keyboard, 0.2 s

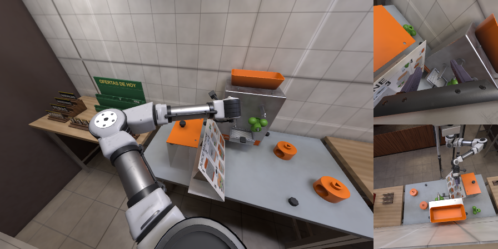R 180 359 527, 16 58 80, 57 -71 41, 71. Base. Camera 719, 0 65 76, 100 0 0

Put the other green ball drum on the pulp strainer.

B 30 21 0.0
